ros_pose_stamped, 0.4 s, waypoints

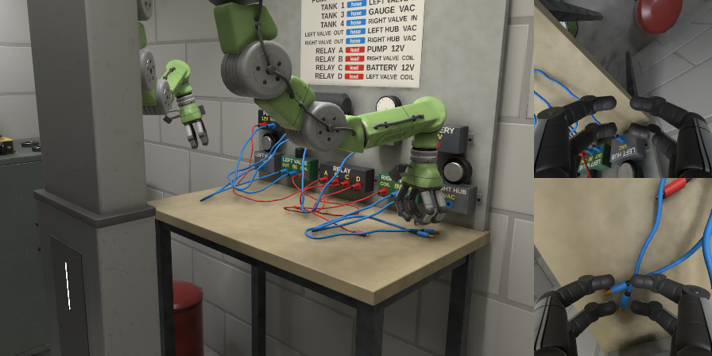R 539 -316 35, -1 1 -100, 33 94 0, 17, tips 18 -17 131, 18 16 130, -18 16 131, -18 -16 131. L 488 468 134, 22 -19 -96, 65 76 0, 14, tips 19 15 130, 18 -15 130, -18 -15 130, -18 15 130. Base. Camera -514 -889 395, 68 70 -21, 72 -69 0
right_pose: {position: {x: 0.5393, y: -0.3158, z: 0.0347}, orientation: {x: -0.170, y: -0.985, z: -0.002, w: 0.005}}
right_gripper: {position: 0.0168}
right_thumb: {thumb_x: 0.0185, thumb_y: -0.0166, thumb_z: 0.1306}
right_index: {index_x: 0.0184, index_y: 0.0162, index_z: 0.1302}
right_middle: {middle_x: -0.0184, middle_y: 0.0164, middle_z: 0.1306}
right_ring: {ring_x: -0.0184, ring_y: -0.0161, ring_z: 0.1305}
left_pose: {position: {x: 0.4883, y: 0.4684, z: 0.1343}, orientation: {x: 0.341, y: 0.928, z: -0.052, w: 0.138}}
left_gripper: {position: 0.0143}
left_thumb: {thumb_x: 0.0188, thumb_y: 0.0148, thumb_z: 0.1305}
left_index: {index_x: 0.0184, index_y: -0.0155, index_z: 0.1305}
left_middle: {middle_x: -0.0184, middle_y: -0.0147, middle_z: 0.1304}
left_ring: {ring_x: -0.0184, ring_y: 0.0153, ring_z: 0.1305}
base: {forward: 0.0000, left: 0.0000, turn_left: 0.000}

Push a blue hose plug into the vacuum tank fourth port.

right_pose: {position: {x: 0.5551, y: -0.3115, z: 0.0132}, orientation: {x: -0.183, y: -0.982, z: -0.007, w: 0.042}}
right_gripper: {position: 0.0191}
right_thumb: {thumb_x: 0.0185, thumb_y: -0.0180, thumb_z: 0.1306}
right_index: {index_x: 0.0184, index_y: 0.0174, index_z: 0.1302}
right_middle: {middle_x: -0.0184, middle_y: 0.0182, middle_z: 0.1306}
right_ring: {ring_x: -0.0184, ring_y: -0.0179, ring_z: 0.1305}
left_pose: {position: {x: 0.4895, y: 0.4686, z: 0.1336}, orientation: {x: 0.341, y: 0.928, z: -0.052, w: 0.138}}
left_index: {index_x: 0.0184, index_y: -0.0154, index_z: 0.1305}
left_middle: {middle_x: -0.0184, middle_y: -0.0150, middle_z: 0.1306}
left_ring: {ring_x: -0.0184, ring_y: 0.0151, ring_z: 0.1303}
